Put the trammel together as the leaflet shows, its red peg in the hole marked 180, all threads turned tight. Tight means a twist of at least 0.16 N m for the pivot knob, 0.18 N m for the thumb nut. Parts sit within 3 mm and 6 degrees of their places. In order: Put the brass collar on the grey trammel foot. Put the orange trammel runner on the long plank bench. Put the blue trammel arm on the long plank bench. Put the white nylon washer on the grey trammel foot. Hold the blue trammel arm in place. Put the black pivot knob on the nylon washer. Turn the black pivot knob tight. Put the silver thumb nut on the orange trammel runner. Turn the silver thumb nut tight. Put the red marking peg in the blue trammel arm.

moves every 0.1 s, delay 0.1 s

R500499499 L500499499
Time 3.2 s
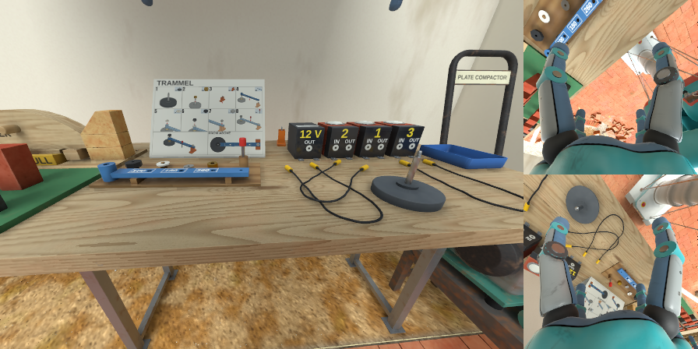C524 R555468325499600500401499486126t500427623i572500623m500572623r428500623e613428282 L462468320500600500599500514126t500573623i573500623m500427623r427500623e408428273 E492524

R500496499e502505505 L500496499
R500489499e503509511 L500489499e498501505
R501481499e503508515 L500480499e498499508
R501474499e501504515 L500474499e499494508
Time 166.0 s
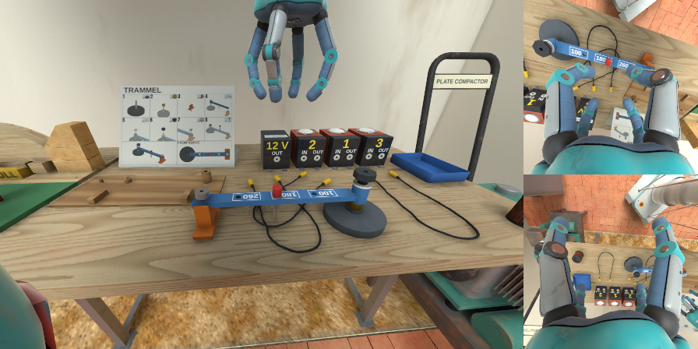C528 R606468262499600500418499558126t500427623i572500623m500572623r428500623e625447200 L511504321500600500458500409060t500537623i536500623m500464623r464500623e440440335 E536528

done
